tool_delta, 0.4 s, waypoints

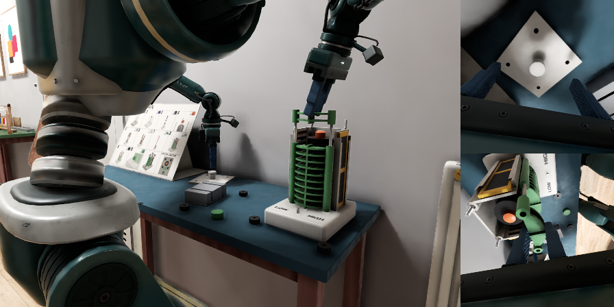R 179 21 637, -23 95 21, -65 1 -76, 24. L -64 211 1011, 0 100 0, 13 0 -99, 108. Base. Camera 285, 0 18 98, 100 0 0

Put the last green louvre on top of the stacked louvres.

R506500519500500502496 L500500504500500500459 B500500500
